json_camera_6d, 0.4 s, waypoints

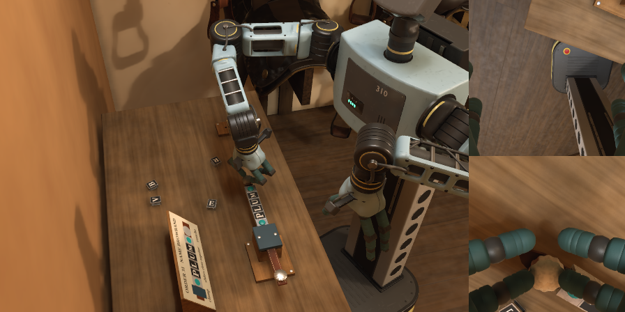R 53 56 1383, 15 60 79, 74 47 -49, 14, tips 19 -15 109, 19 15 109, -19 16 110, -19 -18 110. L 244 145 996, 2 72 70, -54 -58 61, 112, tips 19 66 131, 19 -66 131, -19 -66 131, -19 66 131. Base. Camera 1071, -1 -72 -70
{"right": {"position": [0.053, 0.056, 1.383], "rotation": [0.660, -0.653, 0.371, 0.736, 0.465, -0.492], "gripper": 0.014, "thumb": [0.019, -0.015, 0.109], "index": [0.019, 0.015, 0.109], "middle": [-0.019, 0.016, 0.110], "ring": [-0.019, -0.018, 0.110]}, "left": {"position": [0.244, 0.145, 0.996], "rotation": [-0.843, 0.385, -0.376, -0.538, -0.583, 0.609], "gripper": 0.112, "thumb": [0.019, 0.066, 0.131], "index": [0.019, -0.066, 0.131], "middle": [-0.019, -0.066, 0.131], "ring": [-0.019, 0.066, 0.131]}, "base": [0.000, 0.000, 0.000]}

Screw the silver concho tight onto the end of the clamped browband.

{"right": {"position": [0.058, 0.062, 1.377], "rotation": [0.901, -0.419, 0.114, 0.382, 0.639, -0.668], "gripper": 0.014, "thumb": [0.019, -0.015, 0.109], "index": [0.019, 0.015, 0.110], "middle": [-0.019, 0.007, 0.104], "ring": [-0.019, -0.008, 0.104]}, "left": {"position": [0.243, 0.145, 0.996], "rotation": [-0.843, 0.386, -0.375, -0.538, -0.582, 0.610], "gripper": 0.112, "thumb": [0.019, 0.066, 0.131], "index": [0.019, -0.066, 0.131], "middle": [-0.019, -0.066, 0.131], "ring": [-0.019, 0.066, 0.131]}, "base": [0.000, 0.000, 0.000]}
